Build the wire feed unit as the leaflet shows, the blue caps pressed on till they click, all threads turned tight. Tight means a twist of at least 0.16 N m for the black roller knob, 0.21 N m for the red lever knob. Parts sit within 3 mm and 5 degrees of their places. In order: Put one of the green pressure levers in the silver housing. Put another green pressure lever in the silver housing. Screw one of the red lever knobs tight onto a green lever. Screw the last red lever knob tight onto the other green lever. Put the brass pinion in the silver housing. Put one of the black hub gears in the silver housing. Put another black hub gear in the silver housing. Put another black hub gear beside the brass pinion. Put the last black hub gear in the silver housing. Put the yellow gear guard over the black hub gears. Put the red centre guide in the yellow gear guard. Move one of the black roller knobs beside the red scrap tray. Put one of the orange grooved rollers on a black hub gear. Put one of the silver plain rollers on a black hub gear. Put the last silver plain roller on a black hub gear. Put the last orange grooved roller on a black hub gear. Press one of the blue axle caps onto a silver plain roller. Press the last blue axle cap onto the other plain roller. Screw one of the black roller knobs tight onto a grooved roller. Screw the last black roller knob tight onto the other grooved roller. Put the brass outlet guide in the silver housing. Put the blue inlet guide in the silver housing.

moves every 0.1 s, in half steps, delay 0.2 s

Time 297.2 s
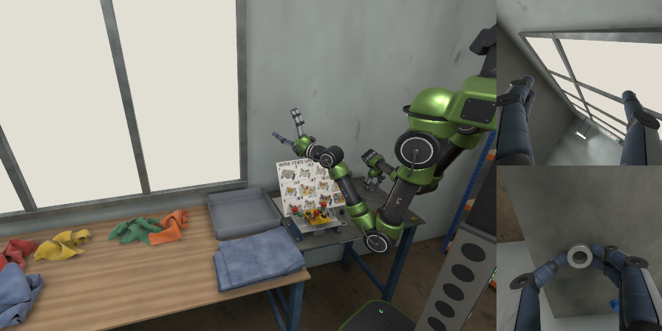C528 R693734611497600499404497473033t500474646i512524647m488524647e707674526 L537595514441438553454579541126t500575645i512426647m488426647e622679439

Rt500511497i500493498m500493498
Rt500511497m500493498
Rt500511497i500492498m500492498
hold
hold
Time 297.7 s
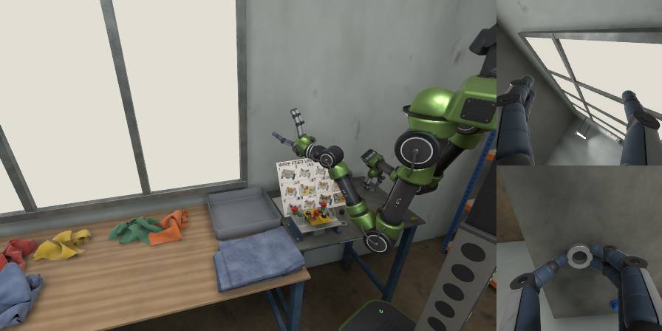C528 R693734611497600499404497473031t500475645i512523646m488523646e707674526 L537595514441438553454579541126t500575645i512426647m488426647e622679439

R500498496
R497482495
R495460491501502502500
R482434474503512501500
R461414443505528504500
R439408410514536513500
R424412386531534529500
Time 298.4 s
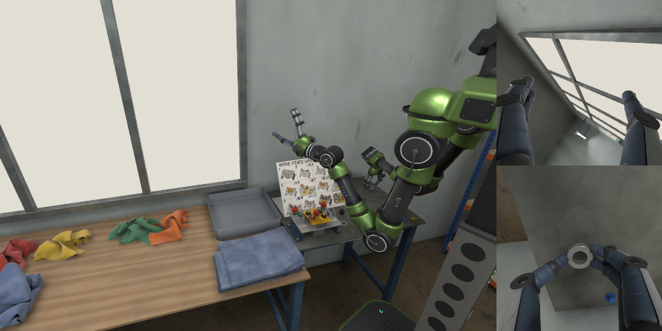C528 R690726608496600500403496478031t500476645i512523646m488523646e707675524 L537595515441438553454579541126t500575645i512426647m488426647e622679439

R418422369542534546500
R416426361547538559500
R413426360538550573500
R411428364525564582500
R408436372505576588500
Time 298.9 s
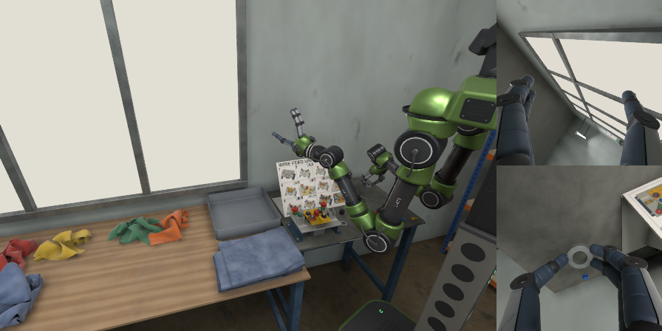C528 R673710585473591530404471500031t500476645i512523646m488523646e717679499 L537595514441438553454579541126t500575645i512426647m488426647e622679439

R406444382487584588500
R406452389470588581500
R405458396453590574500
R401464401439590564500
R394470406426588552500
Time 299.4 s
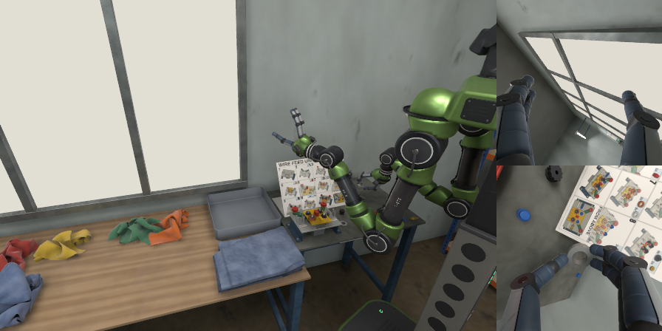C528 R653699564451570551447429546031t500476645i512523646m488523646e728678487 L537595514441438553454579541126t500575645i512426647m488426647e622679439

R385472409416584537500
R374476410407580521500
R361482411407572504500
R350488412411564486500
R342494414422552468500
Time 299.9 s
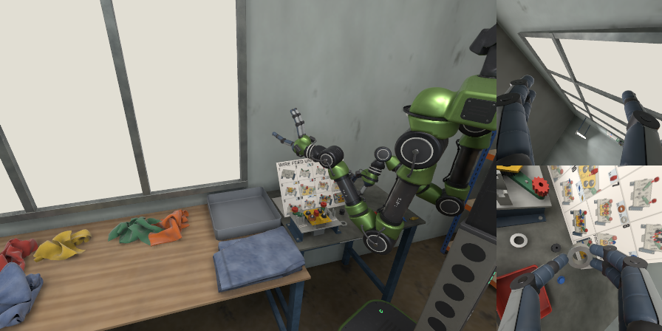C528 R629694547459583538505461592031t500476645i512523646m488523646e717679498 L537595514441438553454579541126t500575645i512426647m488426647e621679439

R336498415436540455500
R335500417452532448500
R338502420468530451500
R344506422480536463500
R351514422491548478500
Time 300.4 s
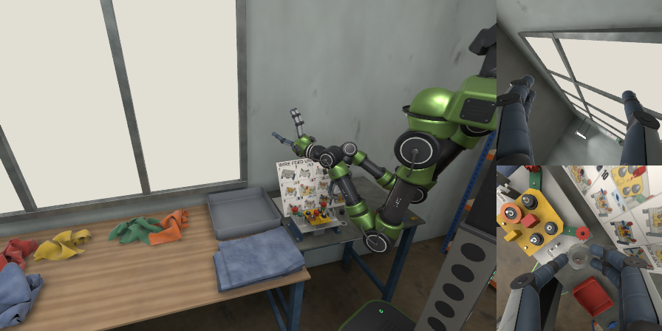C528 R598695531491599507529495595031t500476645i512523646m488523647e682671513 L536595514441439553454579541126t500575645i512426647m488426647e622679439

R373526434495550491500
R409544451499540498500
R447552472499526503500
R476550488
R491536496
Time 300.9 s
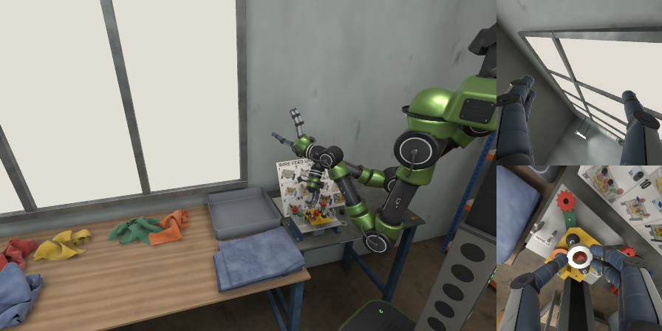C528 R575701520503600503554495584031t500476645i512523646m488523647e665662511 L536595514441438553454579541126t500575645i512426647m488426647e622679439

hold
R502508499
hold
hold
hold
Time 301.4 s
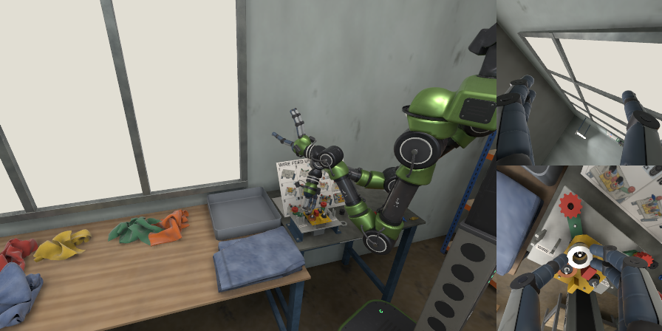C528 R573706519502600503556496583031t500476645i512523646m488523647e665662511 L536595514441438553454579541126t500575645i512426647m488426647e622679439

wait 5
R504496500
hold
hold
hold
hold
R503500501
hold
R503504501
R503506501
R502510499
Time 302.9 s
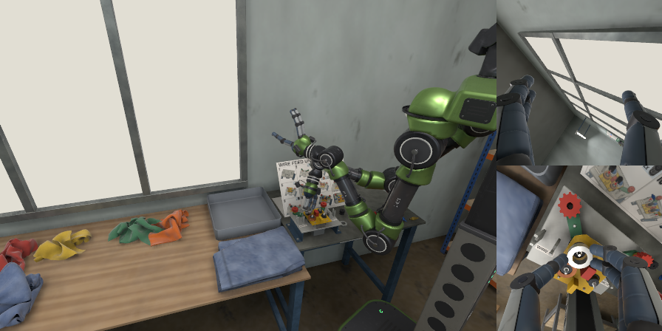C528 R573706520502600503556496583031t500476645i512523646m488523647e665662511 L536595514441438553454579541126t500575645i512426647m488426647e622679439

R502510499
R502512499
R503510501
R504510500
R504510500
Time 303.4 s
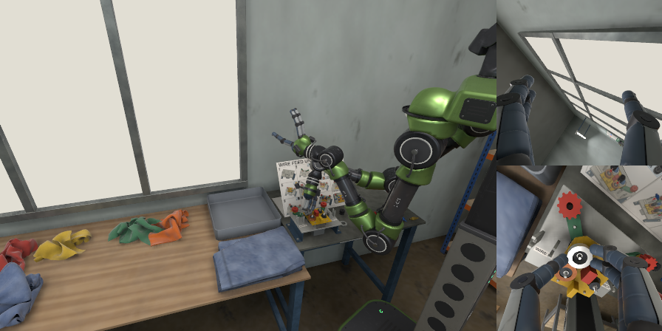C528 R573709520502600503556496583031t500476645i512523646m488523647e665662511 L536595514441438553454579541126t500575645i512426647m488426647e622679439

hold
hold
R502500499
hold
Rt500509498i500491497m500491497
hold
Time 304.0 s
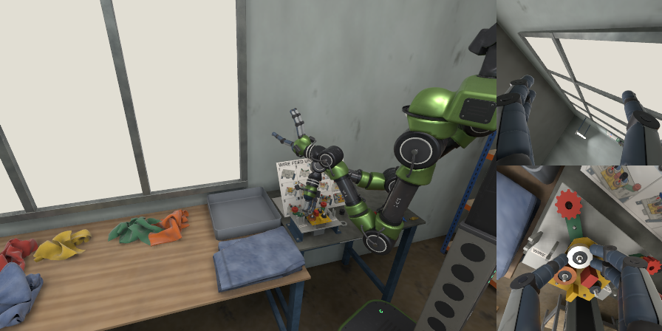C528 R573710520502600503556496583031t500476645i512523646m488523646e666662511 L536595514441438553454579541126t500575645i512426647m488426647e622679439

Rt500505499i500496499m500496499
R503498501500502500500t500500499i500501500m500501500
Rt500499499i500502500m500502500
R503500501500500500500t500498500i500503500m500503500
R507488501t500497500i500503500m500503500
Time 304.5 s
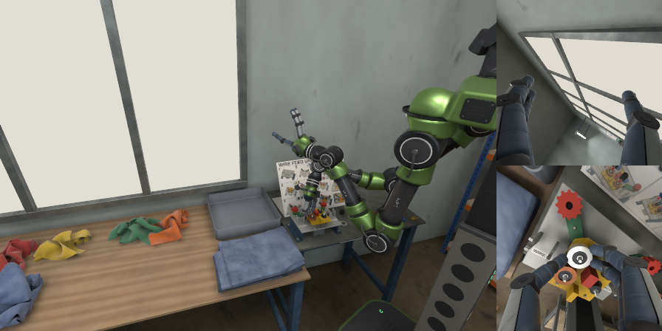C528 R573710520502600503556496583033t500474645i512524646m488524646e666662511 L536595514441438553454579541126t500575645i512426647m488426647e622679439

R516468501
R539442505500498500500
R572418512500496500500i500501500m500502500
R607412519500494500500i500501500m500502500
R635418524500492500500t500499501i500501500m500502500
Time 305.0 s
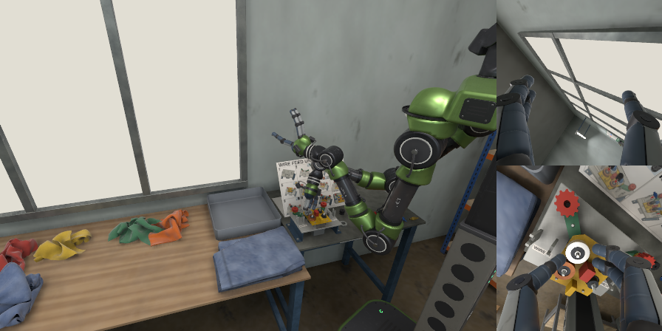C528 R576705520502600503556496583039t500471645i512527646m488527646e668664511 L536595514441438553454579541126t500575645i512426647m488426647e622679439

R652448527499492498500
R660490529499492498500
R656534527499492498500t500499500i500501500m500501500
R644568524
R618590517501494497500
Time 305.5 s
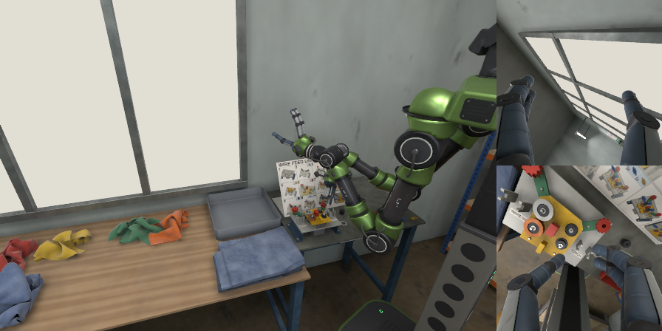C528 R603694524501600503552497586042t500470646i512528646m488529647e688674509 L537595514442438553454579541126t500575645i512426647m488426647e622679439

R584598514
R552596509
R530588505
R513572500
R506554499500500500500
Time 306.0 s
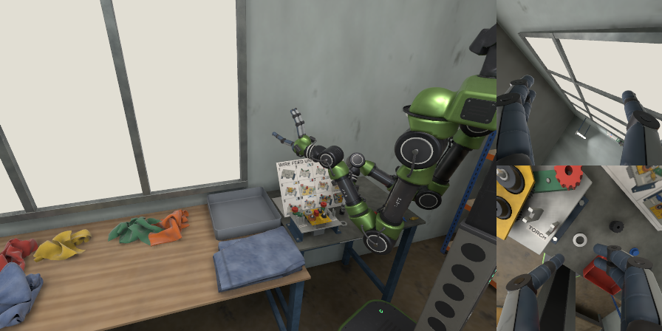C528 R622711527502600503549496587043t500469645i512529646m488529647e705678504 L537595514441438553454579541126t500575645i512426647m488426647e622679439

R504534498
R504518498
hold
R502502499
hold
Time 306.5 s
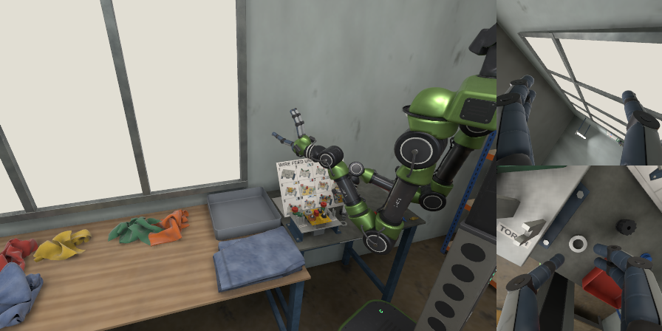C528 R623720527502600503549496587043t500469645i512529646m488529647e707678503 L537595514441438553454579541126t500575645i512426647m488426647e622679439

hold
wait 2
R502524499
R500548500
R502566499
R500566500500498500500
